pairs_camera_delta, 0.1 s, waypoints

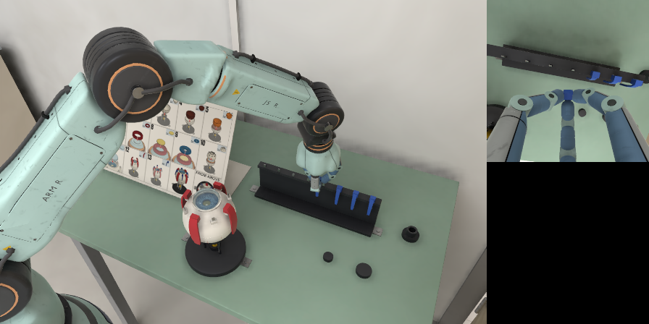R 173 43 935, 15 55 82, 70 53 -48, 8, tips 0 -14 146, 12 8 146, -7 4 144. Base. Camera 1646, -6 -72 -70

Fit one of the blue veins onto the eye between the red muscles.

position x=-54 y=-3 z=-34 rotation rx=-9.0 ry=-29.5 rz=-29.4 grip=-8 thumb thumb_x=+0 thumb_y=+7 thumb_z=-3 index index_x=-7 index_y=-9 index_z=-6 middle middle_x=+3 middle_y=-1 middle_z=-2 | base forward=+0 left=+0 turn_left=+0.0
